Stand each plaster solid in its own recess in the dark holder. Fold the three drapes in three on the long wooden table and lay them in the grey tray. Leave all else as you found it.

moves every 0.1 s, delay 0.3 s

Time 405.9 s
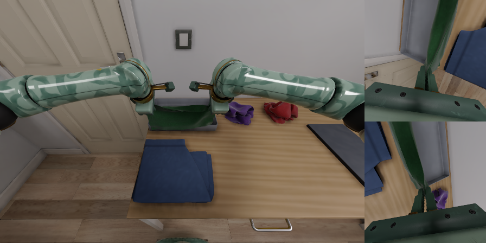C546 R530580350500585552500448585007e598540296 L470580350501585552500552415003e402538296 E500546

hold
hold
hold
hold
hold
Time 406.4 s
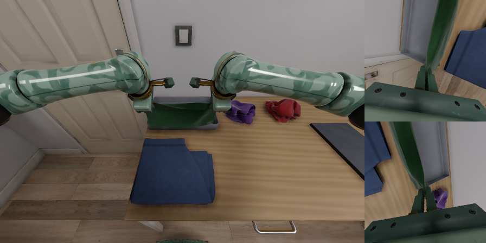C546 R530578349500585552500448585007e598538295 L470578349501585552500552415003e402536295 E500546

hold
R500499499
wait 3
R501500504501500500500 L500500504501500500500
R501500510502500500500 L500500510502500501500
R501500516503500500500 L501500516504500501500
R502499520505501500500 L502500520505500500500
R502500522505500500500 L502500522505501499500
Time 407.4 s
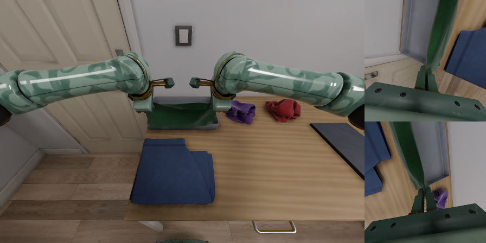C546 R531578350500585553500447585007e597539296 L470578350500585553500553415003e403537296 E500546

R502500522505500500500 L502500522505500500500
R502500522505500500500 L501499522506500500500
R502499522506500500500 L501499522506500500500
R502499522506500500500 L502500522505500500500
R501499522505500500500 L502500522505500500500
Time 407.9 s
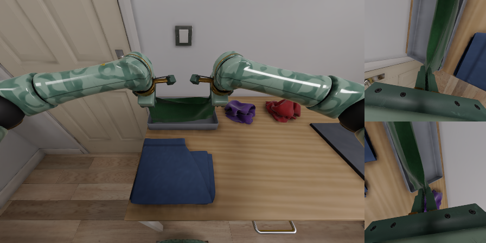C546 R532578361501581559500441581007e595542296 L471578361500581559499559419003e406540298 E500546

R501499522505500500500 L501499523505500500500
R500500522505500500500 L500499522506500500500
R501500522505500500500 L500500522506500500500
R500500522505500500500 L501500522505500500500
R500500522505500500500 L501500522505500499500
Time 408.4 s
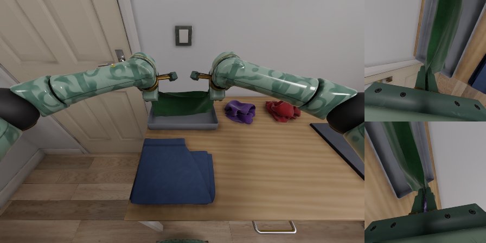C546 R532578373501575566500434575007e592545298 L472578373500575566499566425003e410543299 E500546

R500501522505500500500 L500501522505500499500
R500502521504500500500 L500503522504501500500
R500504521504500500500 L500504521503501500500
R500504521 L501504521503500500500
R500504522503500500500 L500504521504500500500
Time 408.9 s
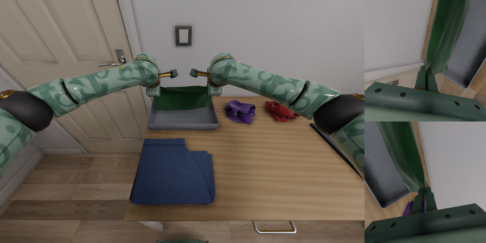C546 R533579385501570572500428570007e587547300 L472579385500570572500572430003e415545301 E500546

R499504522504499500500 L500504521504500500500
R500505521 L500505522503500500500
R501505521503500500500 L500505522503500500500
R500505521503500501500 L501505521503500500500
R499506519503500500500 L500506519503500500500
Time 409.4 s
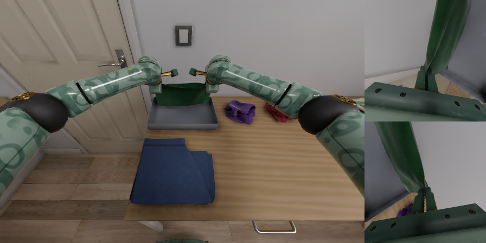C546 R533582397501566575500425566007e579549302 L472582397500566575499575434003e423548303 E500546

R500508516503500500500 L500508516
R500512511 L500512512502500500500
R500515507 L500515508
R500516501500500500500 L500517501500500500500
R499516495498500500500 L500516495498500500500
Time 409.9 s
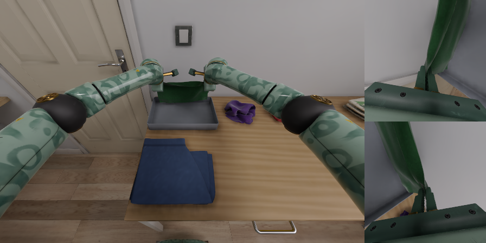C546 R533586407501563578500422563007e571551303 L472586407500563578499578437003e432550304 E500546

R500514489496500500500 L500514489496500500500
R501512485494500500500 L500512484494500500500
R500510481493500500500 L500510481492500500500e489499499
R500509479492500500500e511499499 L500509479491500500500
R500509479491500500500 L499509479491500500500
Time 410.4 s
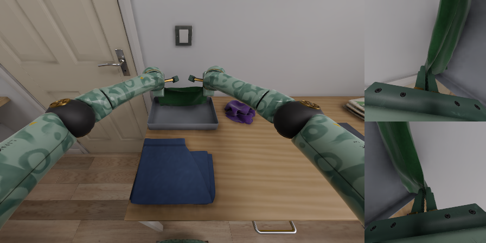C546 R533595406501566575500425566007e571554302 L472595406500566575499575434003e432553303 E500546

R500510479491500500500 L499510479491500500500
R500512480491500500500 L500512480491500500500
R500513482491500500500 L500512482491500500500
R501511486492500500500 L500511486493500500500
R500508490494500500500 L500508490495500500500
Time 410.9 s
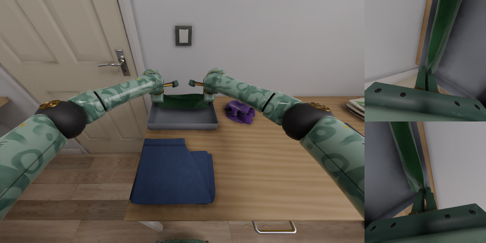C546 R533600395500576565500435576007e576555302 L472600396500576565499565424003e427553303 E500546

R500504495 L500504494497500500500
hold
R500499499
hold
hold
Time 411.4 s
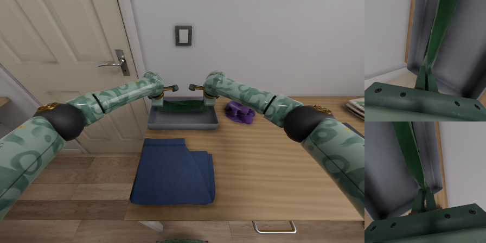C546 R533605390500582557500443582007e576556301 L472605390501582557499557418003e426554302 E500546

hold
R500501498499501500500 L500501498499500500500
R500502496 L500503496
R500504495498500500500 L500504495498499500500
R501504495 L499504495
R501504495498500500500 L500504495498500500500
R500504495 L500504495
R500504495498500500500 L500503495498500500500
